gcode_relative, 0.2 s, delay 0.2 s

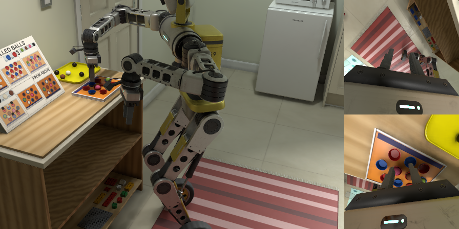R 425 -218 77, 3 0 -100, 6 -100 0, 38. L 330 349 154, 10 1 -99, 6 -100 0, 42. Base. Camera 497 1597 851, -23 -85 -48, -97 24 4

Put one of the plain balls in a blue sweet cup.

T1 G91 G1 X34.2 Y-30.0 Z0.0 A0.3 B-1.9 C1.8 S37.8
